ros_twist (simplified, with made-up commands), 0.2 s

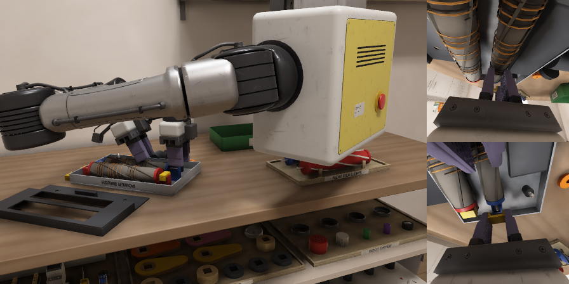R 319 142 66, 0 0 -100, 36 -93 0, 27. L 414 178 70, -40 -16 -90, 37 -93 1, 16. Base. Camera -332 734 352, 64 -72 -27, -75 -66 -3

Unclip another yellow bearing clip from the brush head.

right_twist: {linear: {x: -0.132, y: -0.071, z: 0.003}, angular: {x: 0.00, y: 0.00, z: 0.00}}
right_gripper: {position: 0.000}
left_twist: {linear: {x: 0.000, y: 0.000, z: 0.000}, angular: {x: 0.00, y: 0.00, z: 0.00}}
left_gripper: {position: 0.016}
cmd_vel: {linear: {x: 0.000, y: 0.000}, angular: {z: 0.00}}
